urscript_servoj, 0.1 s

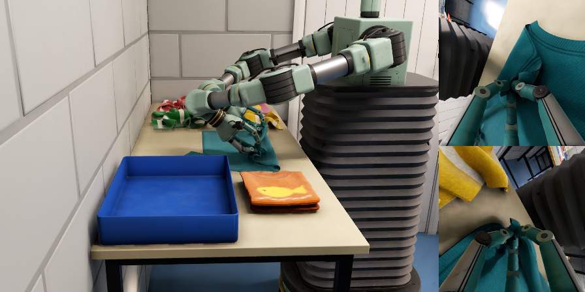R joints 71 20 -94 71 -116 142 61, 364 -120 35, -83 -3 -56, -29 88 38, 3, tips 0 -5 146, 9 6 145, -9 8 146. L joints 76 21 -97 61 -118 143 44, 422 159 39, -77 -2 -64, 34 83 -44, 2, tips 0 7 147, 7 -7 147, -9 -6 146. Torso joints 322. Base. Camera 619 1540 506, -6 -95 -31, -100 6 1
servoj([1.2389, 0.3461, -1.6335, 1.2454, -2.0209, 2.4810, 1.0685]) # right
rq_move(250) # right
set_thumb([0.000, -0.005, 0.146]) # right
set_index([0.009, 0.006, 0.145]) # right
set_middle([-0.009, 0.008, 0.146]) # right
servoj([1.3212, 0.3656, -1.6845, 1.0650, -2.0632, 2.4903, 0.7638]) # left
rq_move(251) # left
set_thumb([0.000, 0.007, 0.147]) # left
set_index([0.007, -0.007, 0.147]) # left
set_middle([-0.009, -0.006, 0.146]) # left
set_torso([0.322])
set_base([0.000, 0.000, 0.0000])

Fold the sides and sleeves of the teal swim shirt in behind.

servoj([1.2355, 0.3483, -1.6296, 1.2529, -2.0211, 2.4788, 1.0762]) # right
rq_move(178) # right
set_thumb([0.000, 0.027, 0.120]) # right
set_index([-0.025, -0.014, 0.112]) # right
set_middle([0.029, -0.016, 0.108]) # right
servoj([1.3199, 0.3824, -1.6626, 1.1028, -2.0676, 2.4771, 0.7973]) # left
rq_move(171) # left
set_thumb([0.000, -0.027, 0.120]) # left
set_index([-0.030, 0.018, 0.107]) # left
set_middle([0.028, 0.016, 0.109]) # left
